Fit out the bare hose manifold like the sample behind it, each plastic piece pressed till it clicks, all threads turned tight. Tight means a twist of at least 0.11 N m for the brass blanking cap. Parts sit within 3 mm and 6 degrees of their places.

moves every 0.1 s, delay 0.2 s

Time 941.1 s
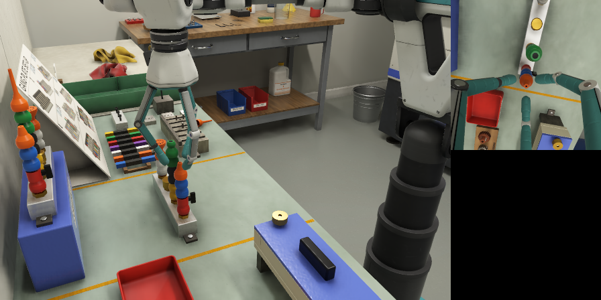C528 R478584405500600500599500511036t500476699i521512699m479512699e490522492

R502484562492488508500
R502503577491487509500e523507598
R502513584492487509500e534508606
R503518584493487509500
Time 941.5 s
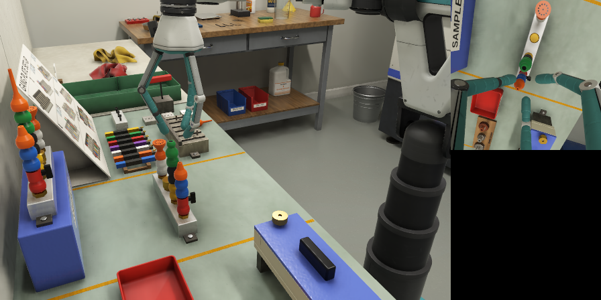C528 R478577419492599491597510522036t500476699i521512699m479512699e493520513

R504519584493488509500
R504520583494488509500
R503521583494489510500
R503521582495489510500
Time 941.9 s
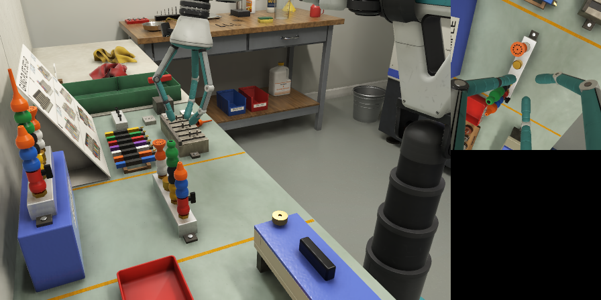C528 R478583445484597482592522533036t500476699i521512699m479512699e508523544

R502522582495489510500
R502522582495489510500e594492567
R502523583495490510500
R503524583495490510500
